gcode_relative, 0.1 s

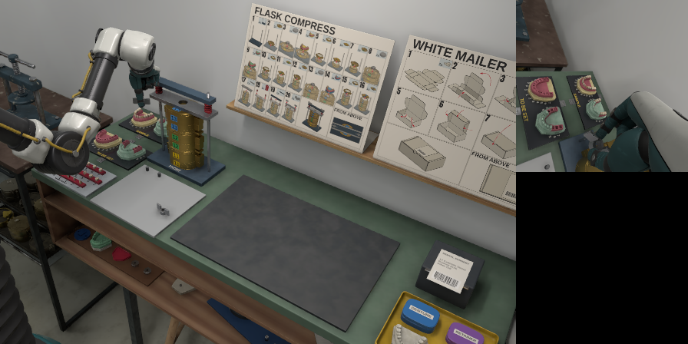R 552 -308 241, 0 0 -100, 90 44 -1, 6, tips 15 32 125, 16 60 125, 7 45 63, -10 43 56, -22 42 51. Base. Camera -558 -965 934, 78 22 -59, 30 -95 5

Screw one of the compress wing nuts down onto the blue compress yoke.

G91 G1 X16.5 Y-0.4 Z16.3 A0.0 B0.1 C2.8 S0.0
M100 (thumb) 0.0 1.3 -0.6
